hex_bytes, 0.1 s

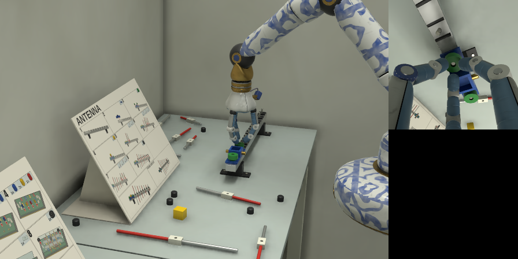R 149 609 1690, 1 100 -1, 34 -1 -94, 17, tips 0 -16 146, 15 9 147, -15 9 147. Base. Camera 713, 1 33 94, 100 -2 0

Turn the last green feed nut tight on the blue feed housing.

8008028197FA8045E7E04800800800800800800800800800800800800
